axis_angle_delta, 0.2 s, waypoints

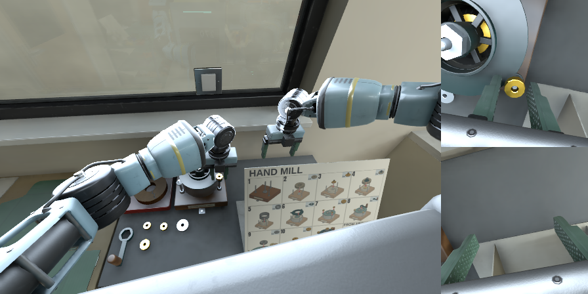R 490 -319 963, -1 -1 -100, -11 -99 1, 98. L 465 -89 922, 0 0 -100, -13 -99 0, 34. Base. Head -12 45. Camera 105 -17 1436, 69 -15 -71, -21 -98 0

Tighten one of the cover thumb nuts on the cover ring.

right rotation: -0.60 -0.78 0.18 0.1
left position: 0.1 0.0 0.0; rotation: -0.11 -0.25 -0.96 0.4; gripper: 1.3
base: -0.1 0.0 0.0
head: 0.1 0.0
